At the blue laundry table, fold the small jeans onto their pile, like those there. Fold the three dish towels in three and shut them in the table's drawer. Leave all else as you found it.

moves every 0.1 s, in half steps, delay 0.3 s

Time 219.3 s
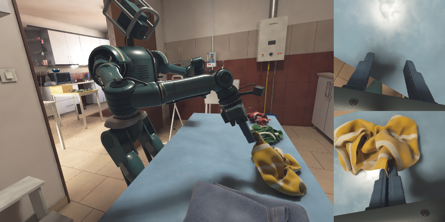C515 R562558374544588481463498407002e466517363 L552552511517599499497500400046e538515584

R493418529491494489500
R493418531491494489500
R494418533491494489500
R493420535491494489500
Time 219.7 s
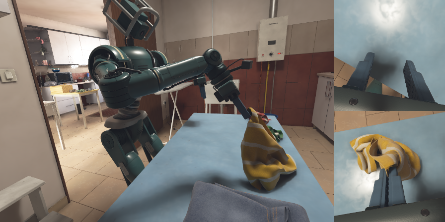C515 R560540380552582477467495406002e465511362 L552552511517599499497500400046e538515584

R491422536491494489500
R492422538491492489500
R493424540493490488500
R492424544498486486500e510482504
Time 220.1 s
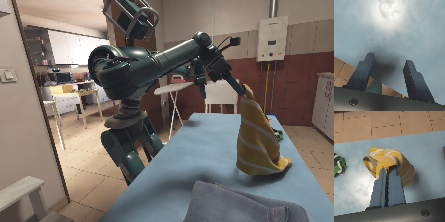C515 R559522387560575474470491405002e468505362 L552552511517599499497500400046e538515584

R491426547504482483500
R492428549506480482500
R492428553506480482500
R492428558506480482500
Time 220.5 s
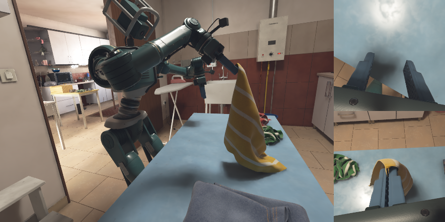C515 R557505397570568477478490403002e470500362 L552552511517599499497500400046e538515584

R492430558506480482500
R490438554506482484500
R491448547505484487500
R493460535504488490500
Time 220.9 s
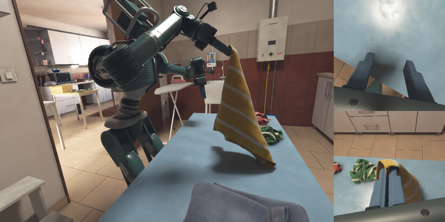C515 R555489409581558491492496400002e472496363 L552552511517599499497500400046e538515584

R496472526501492493500
R499484513
hold
R500502500500498500500
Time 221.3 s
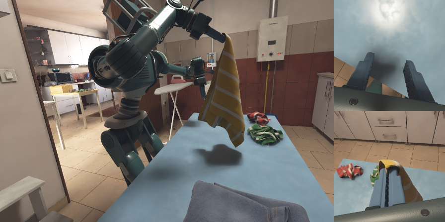C515 R554479418586551501502500400002e474493365 L552552511517599499497500400046e538515584

hold
hold
hold
hold
